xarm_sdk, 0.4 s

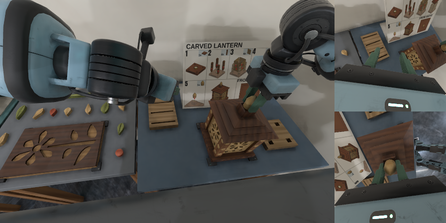R 405 -285 244, -1 0 -100, -100 5 1, 30. L 464 -42 280, 58 -42 -70, -58 -81 0, 55. Base. Head -7 52. Camera 166 -9 550, 61 -7 -79, -12 -99 0
right.set_servo_cartesian([404.6, -285.1, 243.6, 179.6, -0.2, -93.0])
right.set_gripper_position(232)
left.set_servo_cartesian([463.9, -42.2, 280.0, 179.8, -45.4, -35.5])
left.set_gripper_position(424)
base.move(0.0, 0.0, 0.0)
head.move(-7.0, 52.0)

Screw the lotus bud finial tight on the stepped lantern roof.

right.set_servo_cartesian([404.3, -285.4, 243.6, 179.4, -0.2, -95.5])
right.set_gripper_position(164)
base.move(-0.2, 0.0, 0.0)
